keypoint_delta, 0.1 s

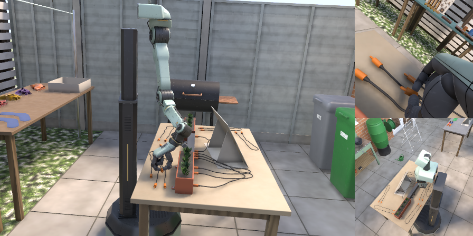R -52 772 1482, 1 100 -9, -99 0 -14, 0, tips 22 41 128, 24 68 131, 8 52 78, -13 50 70. Base. Camera 803, 1 30 96, 100 -5 0

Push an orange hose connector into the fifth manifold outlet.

R500494500495500499504500500t501508496i502492495m500501498r500501498 B500500500
